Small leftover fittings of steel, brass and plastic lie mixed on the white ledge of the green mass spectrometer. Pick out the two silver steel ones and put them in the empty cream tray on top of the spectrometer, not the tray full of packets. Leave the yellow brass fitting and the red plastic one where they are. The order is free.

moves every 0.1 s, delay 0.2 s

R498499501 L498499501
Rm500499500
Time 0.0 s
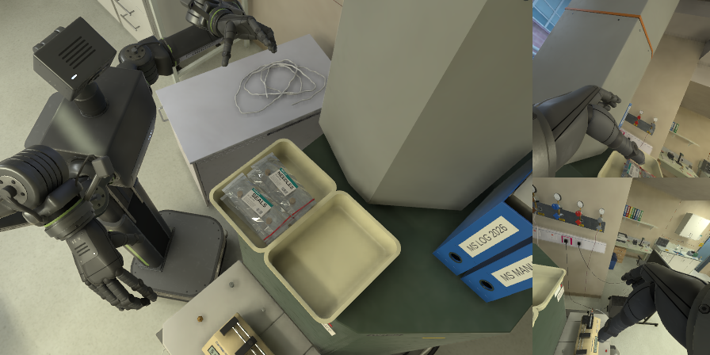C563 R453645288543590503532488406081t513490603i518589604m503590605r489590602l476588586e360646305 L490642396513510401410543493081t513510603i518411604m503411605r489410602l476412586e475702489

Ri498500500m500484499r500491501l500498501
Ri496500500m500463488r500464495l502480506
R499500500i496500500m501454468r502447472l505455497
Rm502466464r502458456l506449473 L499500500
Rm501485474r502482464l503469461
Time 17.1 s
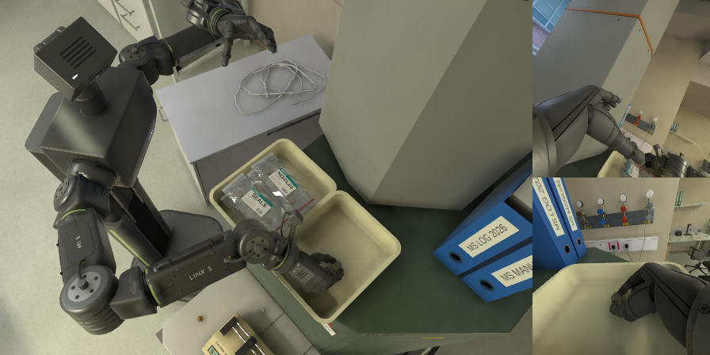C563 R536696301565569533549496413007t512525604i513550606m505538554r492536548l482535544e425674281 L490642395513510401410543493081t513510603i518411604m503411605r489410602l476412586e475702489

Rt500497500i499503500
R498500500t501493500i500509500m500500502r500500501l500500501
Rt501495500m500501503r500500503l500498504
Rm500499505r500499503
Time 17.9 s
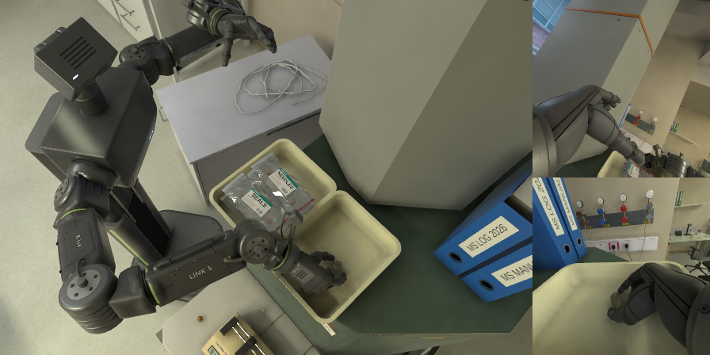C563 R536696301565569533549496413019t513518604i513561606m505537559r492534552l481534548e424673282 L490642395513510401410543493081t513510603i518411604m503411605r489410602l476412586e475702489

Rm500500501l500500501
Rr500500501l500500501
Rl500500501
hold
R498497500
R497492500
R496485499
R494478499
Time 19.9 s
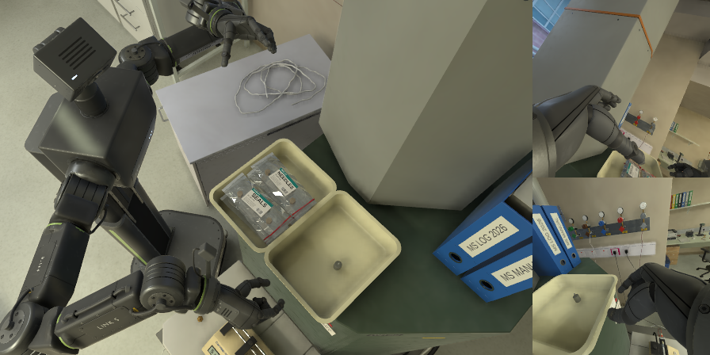C563 R498684282565562545560495420019t513518604i513561606m506537562r492533555l482533550e387696267 L490642395513510401410543493081t513510603i518411604m503411605r489410602l476412586e475702489

R471564498496489495500
R480568503495489496500
R488569508495489496500
R494570511494490496500e477528512
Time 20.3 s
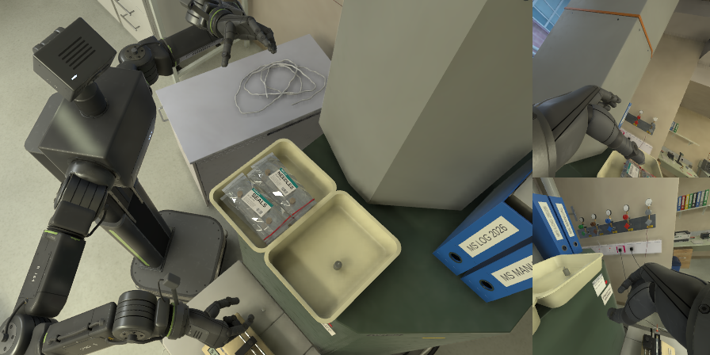C563 R486703280562560550569489428019t513518604i513561606m506537562r492533555l482533550e374717270 L490642395513510401410543493081t513510603i518411604m503411605r489410602l476412586e475702489

R498570513494491496500e483517509
R501570514493491498500e489511506
R502569513492492500500e497503502
R504569513491493503500
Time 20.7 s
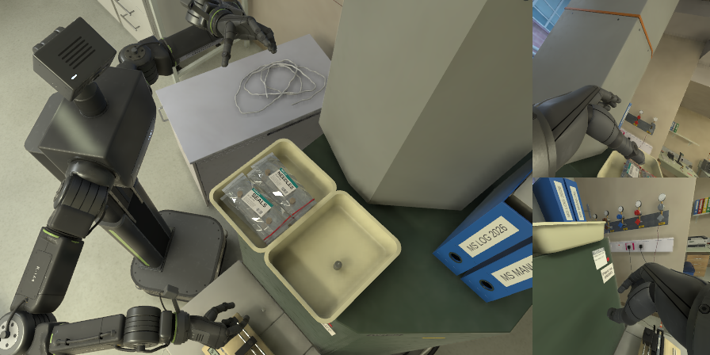C563 R484727283559561553576481438019t513518604i513561606m506537562r492533555l482533550e367725273 L490642395513510401410543493081t513510603i518411604m503411605r489410602l476412586e475702489

R506568513490494506500
R508568514488495510500
R510564513487496513500
R510557511486497515500
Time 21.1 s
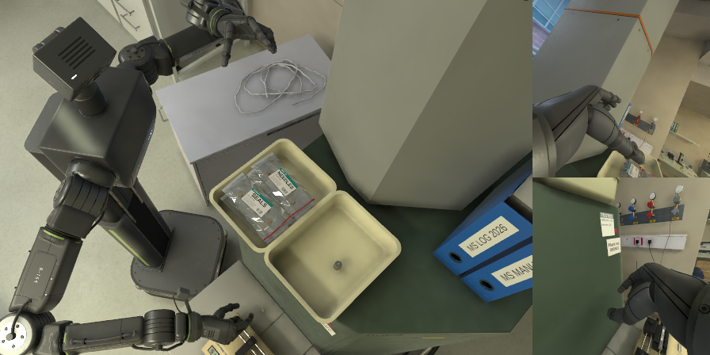C563 R486751287552568551581478446019t513518604i513561606m506537562r492533555l482533550e371723272 L490642395513510401410543493081t513510603i518411604m503411605r489410602l476412586e475702489

R510551507485499517500e535507496
R510546505484500518500e530527503
R511545507484500519500
R512548510484498519500
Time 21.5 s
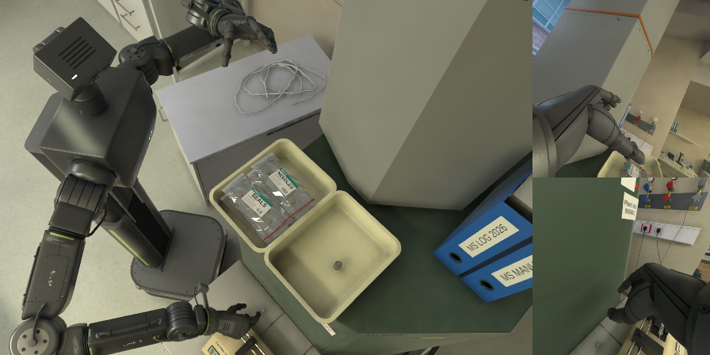C563 R490771289538583541586485452019t513518604i513561606m506537562r492533555l482533550e382724270 L491642395513510401410543493081t513510603i518411604m503411605r489410602l476412586e475702489

R513553511485497518500
R512559511486497516500
R510559509489498513500
R506553507492499509500
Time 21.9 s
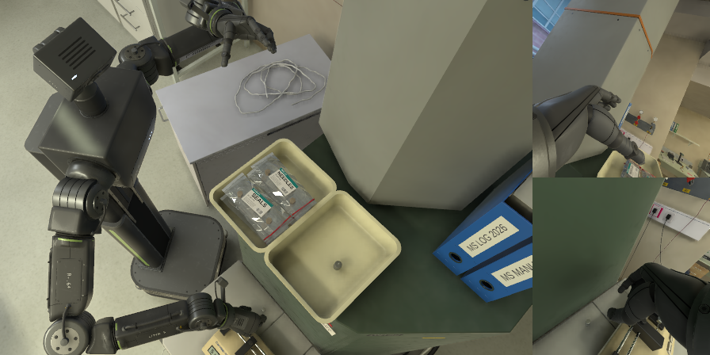C563 R494788291518595526589495455019t513518604i513561606m506537562r492533555l482533550e393740276 L490642395513510401410543493081t513510603i518411604m503411605r489410602l476412586e475702489

R503541505495499505500
R500527503
R499515502
hold
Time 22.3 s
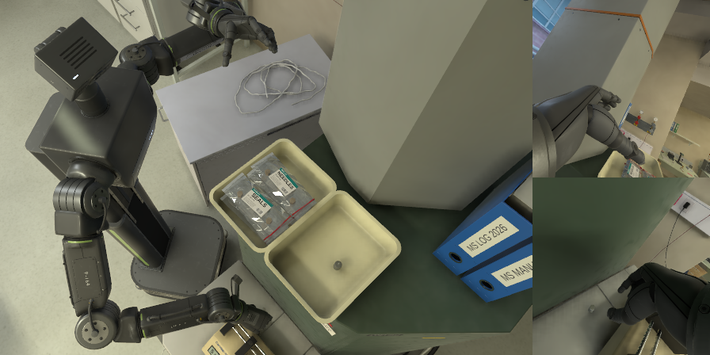C563 R496805293507598518590501457019t513518604i513561606m506537562r492533555l482533550e398749281 L491642395513510401410543493081t513510603i518411604m503411605r489410602l476412586e475702489

hold
hold
hold
hold
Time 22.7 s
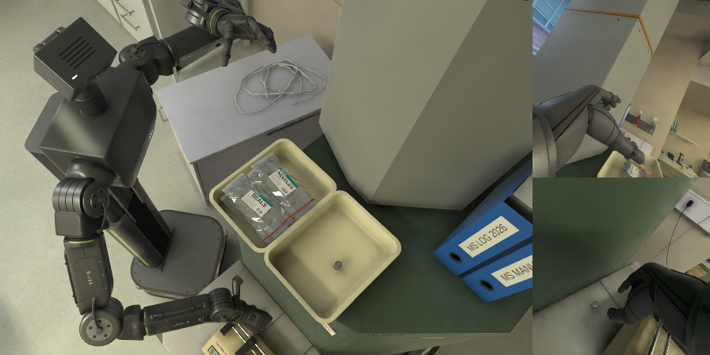C563 R496808293507598517590501457019t513518604i513561606m506537562r492533555l482533550e398750282 L490642395513510401410543493081t513510603i518411604m503411605r489410602l476412586e475702489

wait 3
R500499501
hold
hold
R499499500
hold
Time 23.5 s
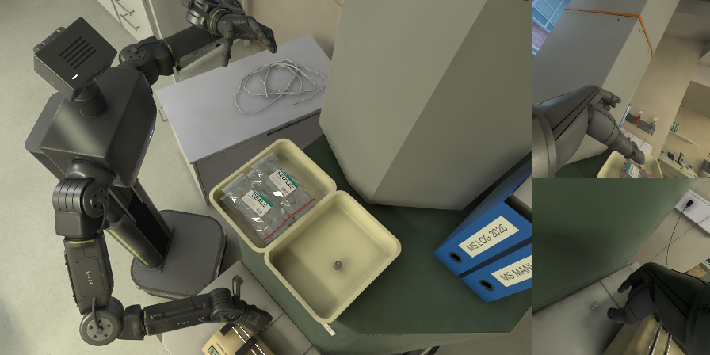C563 R496808293507598517590501457019t513518604i513561606m506537562r492533555l482533550e398750282 L490642395513510401410543493081t513510603i518411604m503411605r489410602l476412586e475702489

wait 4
R500505504
R501511508
R502522512
R502529514
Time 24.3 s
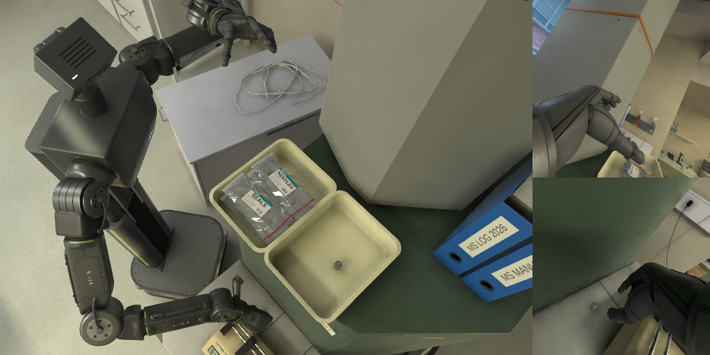C563 R496809293507598517590501457019t513518604i513561606m506537562r492533555l482533550e399751283 L490642395513510401410543493081t513510603i518411604m503411605r489410602l476412586e475702489

R502531513
R501526511
R501519507
R500512504
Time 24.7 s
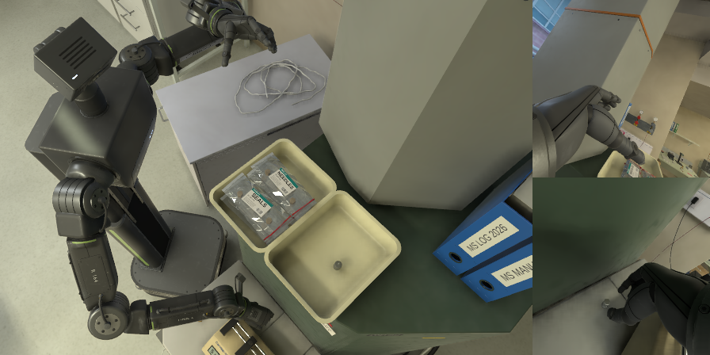C563 R497818297507598517590501457019t513518604i513561606m506537562r492533555l482533550e401757288 L490642395513510401410543493081t513510603i518411604m503411605r489410602l476412586e475702489

R499507502
hold
hold
hold
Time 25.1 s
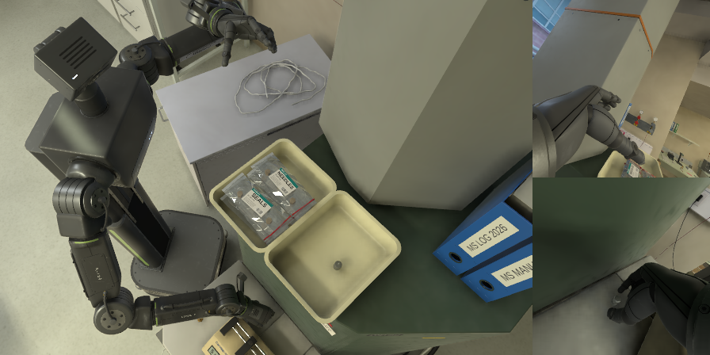C563 R498823299507598517590501457019t513518604i513561606m506537562r492533555l482533550e401759290 L490642395513510401410543493081t513510603i518411604m503411605r489410602l476412586e475702489

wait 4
Rt500505500i500493499
R499499500
Ri500494500
Rt500504500
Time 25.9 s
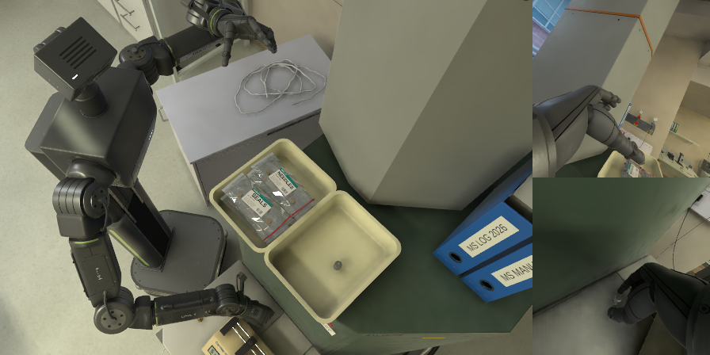C563 R498823299507598517590501457013t513521604i513556605m506537562r492533555l482533550e401759290 L490642395513510401410543493081t513510603i518411604m503411605r489410602l476412586e475702489

Rt500504499i500497499r500501500
Rt500501500i500499500
Rt499503500i500496500r500500501
hold
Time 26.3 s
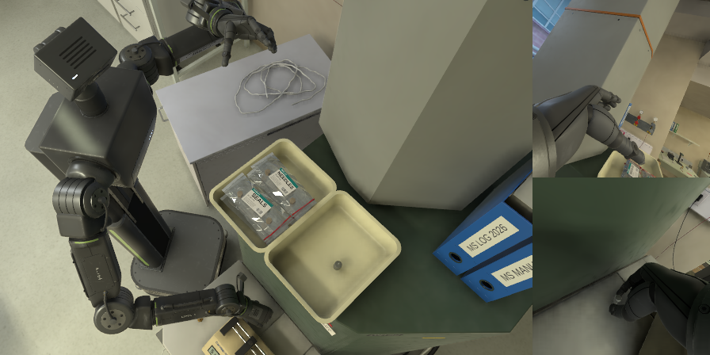C563 R498823299507598517590501457007t513525604i513552605m506537562r492534555l482533550e401759290 L490642395513510401410543493081t513510603i518411604m503411605r489410602l476412586e475702489

Rt500504500i501495500
Rt500504500i500495500
Rt500501500i500498500
Rt501504499i501495498m500500499r500501498l500500499
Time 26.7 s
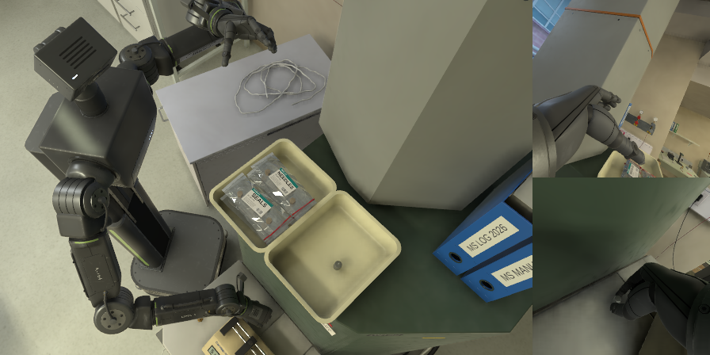C563 R498823299507598517590501457003t512527605i513549606m506537562r492533556l482533550e401759290 L490642395513510401410543493081t513510603i518411604m503411605r489410602l476412586e475702489

R499496500t501505498m500500497r500500497l500500498
R499491500t501508498i501493498
R499483500m500500497r500500498l500500498
R498474500m500500497r500500498l500500498
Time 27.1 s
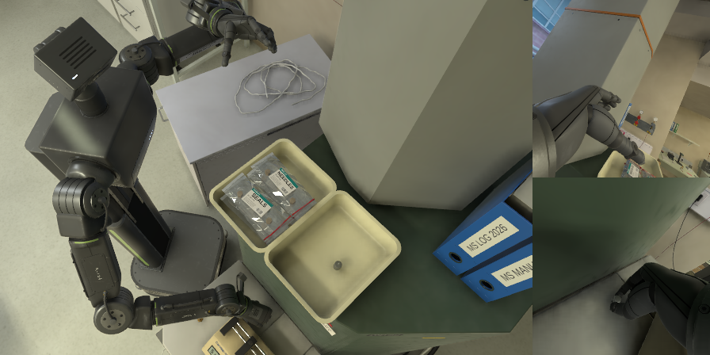C563 R498822299507598517590501457002t513528604i514548605m506537560r492534553l482533548e401758289 L490642395513510401410543493081t513510603i518411604m503411605r489410602l476412586e475702489

R498469500r500500498
R498471500m500500498r500501498l500501498e500487489
R499479500
R499488500t500507498
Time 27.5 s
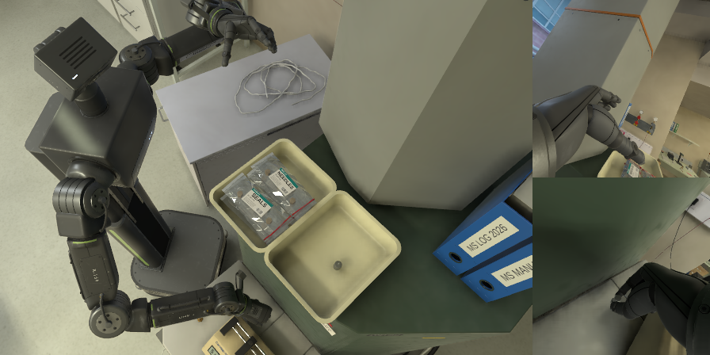C563 R497813298507598517590501457001t513528604i513548606m506537557r492534551l482534546e400755286 L490642395513510401410543493081t513510603i518411604m503411605r489410602l476412586e475702489

Ri501493497m500500499r499501499
hold
R499499501
hold
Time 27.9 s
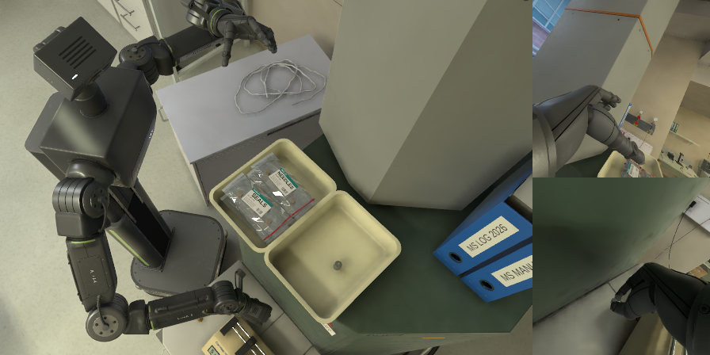C563 R497810298507598517590501457001t512528604i514547605m506537555r491535550l482534545e400753285 L490642395513510401410543493081t513510603i518411604m503411605r489410602l476412586e475702489

R499498501t501508498i501493498r500500499
R499491500m500500499l501500499
R499480500501500500500
R499464499504501498500
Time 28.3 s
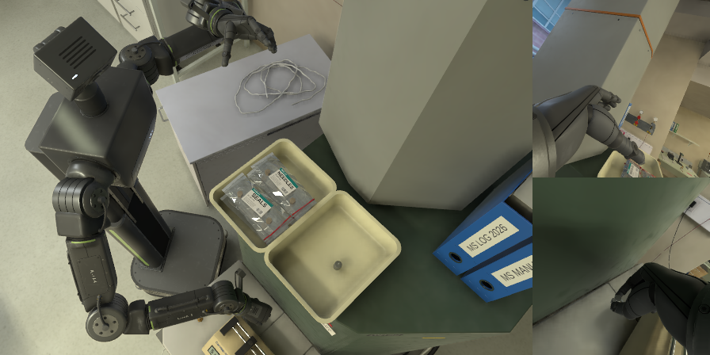C563 R497810298507598517590501457001t512529604i513547605m506537555r491535549l482534545e400753285 L490642395513510401410543493081t513510603i518411604m503411605r489410602l476412586e475702489

R499450497508501496500
R499439496513501493500
R498433495517501491500
R498432494519501489500
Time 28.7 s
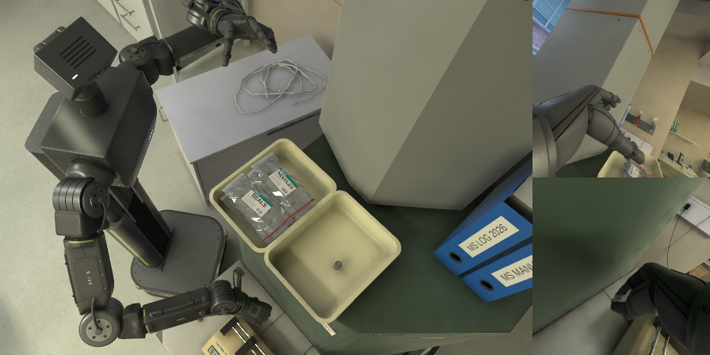C563 R498795297511596524590501456001t512529604i513547605m506537555r491535549l482534544e398747280 L491642395513510401410543493081t513510603i518411604m503411605r489410602l476412586e475702489

R498433493521501488500
R498434493521501488500
R498434493521502488500
R498433492519502489500e486461486
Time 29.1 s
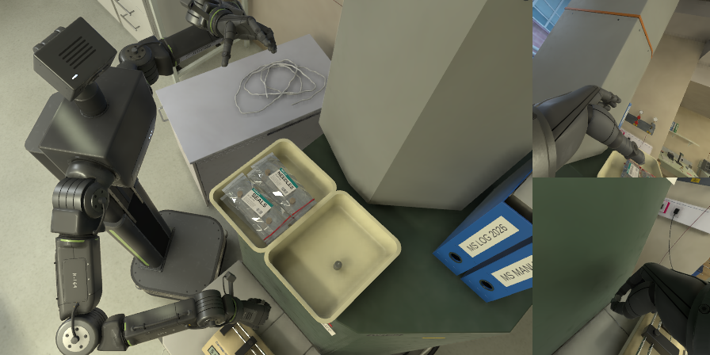C563 R498773296524586545589499455001t512529604i513547605m506537555r491535549l482534544e392735273 L490642395513510401410543493081t513510603i518411604m503411605r489410602l476412586e474702489

R497431491517501490500e487458487
R495430490513501493500e489456489
R494429489510501494500e491458492
R492429489e493467495
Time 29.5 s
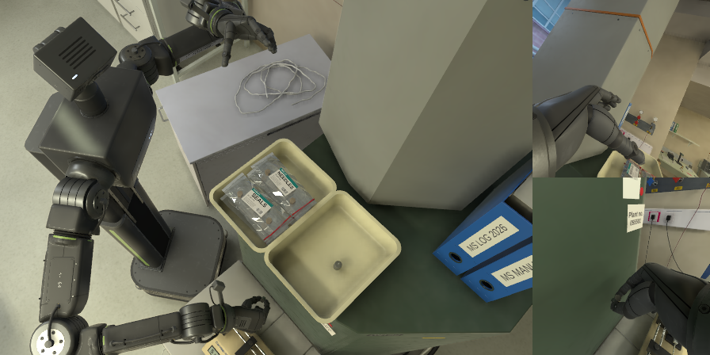C563 R497750293534573560588498452001t512529604i513547605m506537555r491535549l482534544e387721269 L490642395513510401410543493081t513510603i518411604m503411605r489410602l476412586e475702489

R491429489e496475497
R490429488499500501500
R489428488497500503500
R489428488493500504500
